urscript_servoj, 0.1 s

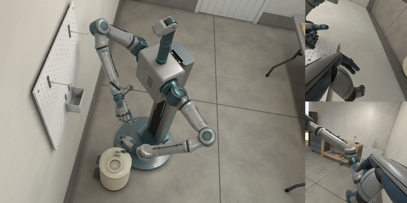R joints 131 22 48 131 -60 17 14, 325 155 973, -25 54 -81, 52 78 36, 32, tips 15 12 122, 15 83 123, 7 36 87, -8 31 78, -18 32 70. L joints 105 96 52 121 -32 -48 -110, 421 226 840, 52 -26 -81, 26 95 -14, 40, tips 15 -21 121, 24 -75 123, 6 -75 122, -9 -31 78, -18 -32 70. Torso joints 773. Camera 819 780 2377, -40 -40 -83, -83 54 14
servoj([2.2858, 0.3896, 0.8345, 2.2844, -1.0437, 0.3019, 0.2406]) # right
rq_move(167) # right
set_thumb([0.015, 0.012, 0.122]) # right
set_index([0.015, 0.083, 0.123]) # right
set_middle([0.007, 0.036, 0.087]) # right
set_ring([-0.008, 0.031, 0.078]) # right
set_little([-0.018, 0.032, 0.070]) # right
servoj([1.8298, 1.6726, 0.9020, 2.1117, -0.5541, -0.8455, -1.9269]) # left
rq_move(146) # left
set_thumb([0.015, -0.021, 0.121]) # left
set_index([0.024, -0.075, 0.123]) # left
set_middle([0.006, -0.075, 0.122]) # left
set_ring([-0.009, -0.031, 0.078]) # left
set_little([-0.018, -0.032, 0.070]) # left
set_torso([0.773])

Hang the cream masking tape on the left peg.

servoj([2.2908, 0.3864, 0.8324, 2.2852, -1.0474, 0.3051, 0.2475]) # right
set_ring([-0.008, 0.031, 0.077]) # right
set_little([-0.017, 0.033, 0.071]) # right
servoj([1.8170, 1.6723, 0.9135, 2.1120, -0.5522, -0.8443, -1.9291]) # left
set_thumb([0.015, -0.020, 0.121]) # left
set_middle([0.006, -0.076, 0.123]) # left
set_little([-0.018, -0.032, 0.071]) # left
set_torso([0.771])
